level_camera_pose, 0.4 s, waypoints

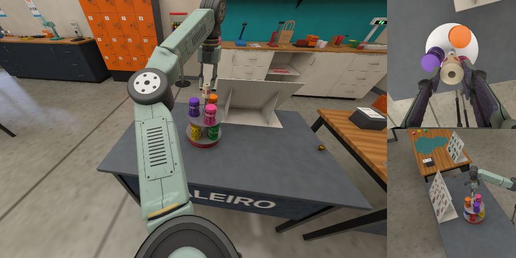R 63 248 579, 0 100 0, 93 0 -36, 37. Base. Camera 1356, 0 68 74, 100 0 0
R516562395500600500593500464037 B500500500

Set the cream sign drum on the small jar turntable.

R516572395500600500593500464000
